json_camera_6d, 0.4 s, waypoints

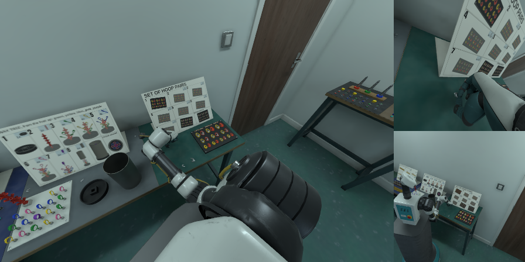R -165 82 795, 0 68 73, 11 -73 67, 0, tips 18 39 107, 20 52 108, 7 44 65, -10 41 58, -22 41 53. Base. Head -48 47. Camera 664, 1 -68 -74
{"arm": {"position": [-0.165, 0.082, 0.795], "rotation": [-0.994, -0.080, 0.073, 0.109, -0.730, 0.674], "gripper": 0.000, "thumb": [0.018, 0.039, 0.107], "index": [0.020, 0.052, 0.108], "middle": [0.007, 0.044, 0.065], "ring": [-0.010, 0.041, 0.058], "little": [-0.022, 0.041, 0.053]}, "base": [0.000, 0.000, 0.000], "head": [-0.846, 0.819]}

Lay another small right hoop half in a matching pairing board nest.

{"arm": {"position": [-0.133, 0.073, 0.793], "rotation": [-0.942, 0.242, -0.233, -0.336, -0.693, 0.638], "gripper": 0.000, "thumb": [0.018, 0.042, 0.104], "index": [0.020, 0.049, 0.105], "middle": [0.007, 0.044, 0.065], "ring": [-0.011, 0.042, 0.058], "little": [-0.021, 0.041, 0.053]}, "base": [0.000, 0.000, 0.000], "head": [-0.845, 0.819]}
